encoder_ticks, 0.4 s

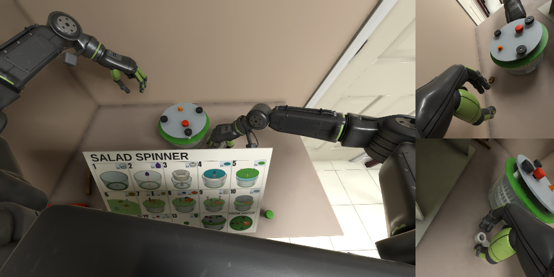R joints 78 29 -101 98 94 -40 -29, 409 9 18, 0 0 -100, -2 100 0, 33, tips 15 23 124, 24 71 125, 6 71 125, -10 40 66, -21 39 60. L joints 84 62 -76 74 116 -78 -60, 521 357 187, 0 0 -100, -36 93 0, 34, tips 15 -22 124, 24 -72 125, 6 -72 125, -10 -40 66, -22 -39 60. Torso joints 403. Base. Head 9 56. Camera 94 12 560, 55 8 -83, 15 -99 0
2930,2383,895,3167,3121,1589,1714,33,15,23,124,24,71,125,6,71,125,-10,40,66,-21,39,60,3001,2757,1184,2884,3370,1166,1365,34,15,-22,124,24,-72,125,6,-72,125,-10,-40,66,-22,-39,60,403,0,0,2048,2146,2686

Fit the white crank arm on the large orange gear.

2926,2382,894,3163,3119,1591,1711,31,15,25,124,24,68,125,6,69,125,-10,40,65,-21,39,59,3001,2757,1184,2884,3370,1166,1365,34,15,-22,125,24,-72,125,6,-72,125,-10,-40,66,-21,-39,60,403,0,0,2048,2146,2686
